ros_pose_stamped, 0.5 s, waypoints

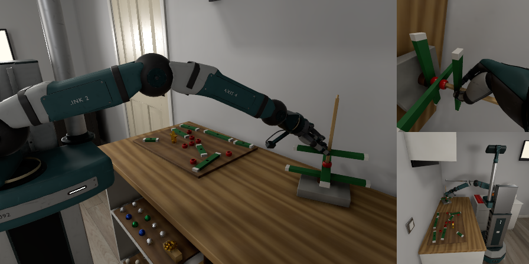R 376 791 971, 70 34 -62, -44 90 0, 11, tips 16 29 124, 16 65 125, 7 45 62. Base. Camera 704 23 1322, -74 58 -35, 63 78 -4
pose: {position: {x: 0.3758, y: 0.7913, z: 0.9705}, orientation: {x: -0.201, y: 0.878, z: 0.098, w: 0.423}}
gripper: {position: 0.0107}
thumb: {thumb_x: 0.0155, thumb_y: 0.0295, thumb_z: 0.1240}
index: {index_x: 0.0155, index_y: 0.0649, index_z: 0.1254}
middle: {middle_x: 0.0068, middle_y: 0.0454, middle_z: 0.0623}
base: {forward: 0.0000, left: 0.0000, turn_left: 0.000}

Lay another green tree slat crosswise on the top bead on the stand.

pose: {position: {x: 0.3756, y: 0.7916, z: 0.9414}, orientation: {x: -0.201, y: 0.877, z: 0.099, w: 0.424}}
gripper: {position: 0.0122}
thumb: {thumb_x: 0.0153, thumb_y: 0.0273, thumb_z: 0.1241}
index: {index_x: 0.0157, index_y: 0.0672, index_z: 0.1255}
middle: {middle_x: 0.0068, middle_y: 0.0450, middle_z: 0.0627}
